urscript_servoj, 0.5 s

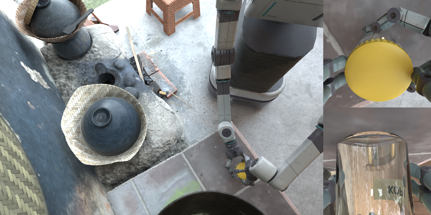R joints 38 -6 -18 45 -82 16 -20, 735 12 349, 70 54 -47, -62 79 0, 76, tips 0 -51 145, 12 42 147, -12 43 147. L joints 93 -4 -104 22 -87 64 -137, 744 11 421, -1 -1 -100, -97 -26 1, 76, tips 0 49 145, 12 -43 147, -12 -44 146. Torso joints 41. Camera 883 -289 1557, -30 -15 -94, -25 97 -7
servoj([0.6629, -0.0970, -0.3074, 0.7857, -1.4293, 0.2864, -0.3451]) # right
rq_move(101) # right
set_thumb([0.000, -0.051, 0.145]) # right
set_index([0.012, 0.042, 0.147]) # right
set_middle([-0.012, 0.043, 0.147]) # right
servoj([1.6285, -0.0760, -1.8187, 0.3770, -1.5183, 1.1203, -2.3888]) # left
rq_move(102) # left
set_thumb([0.000, 0.049, 0.145]) # left
set_index([0.012, -0.043, 0.147]) # left
set_middle([-0.012, -0.044, 0.146]) # left
set_torso([0.041])

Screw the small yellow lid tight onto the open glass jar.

servoj([0.6735, -0.0798, -0.3208, 0.7794, -1.4351, 0.3221, -0.3321]) # right
rq_move(96) # right
set_thumb([0.000, -0.052, 0.145]) # right
set_index([0.012, 0.043, 0.147]) # right
set_middle([-0.012, 0.045, 0.147]) # right
servoj([1.6276, -0.0720, -1.8231, 0.3816, -1.5251, 1.1150, -2.4206]) # left
rq_move(98) # left
set_thumb([0.000, 0.050, 0.145]) # left
set_index([0.012, -0.044, 0.147]) # left
set_middle([-0.012, -0.045, 0.146]) # left
